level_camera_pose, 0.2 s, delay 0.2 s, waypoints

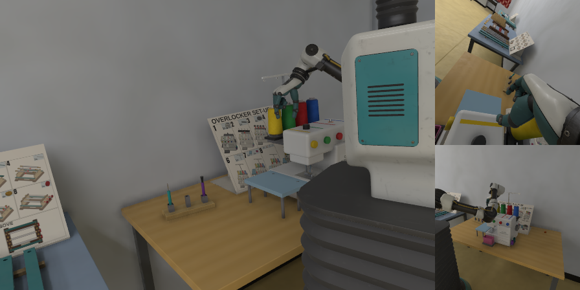R 230 212 1186, -9 99 -10, -95 -12 -30, 34, tips 15 11 125, 15 77 126, 6 43 74, -10 40 66, -22 39 59. Base. Camera 1277, -3 25 97, 99 10 0
R558553546491599490405488470034t500500500i500500500m500500500r500500500l500500500 B500500500

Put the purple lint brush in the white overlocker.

R538558544477595480403477499016t500515500i500491500m501500501
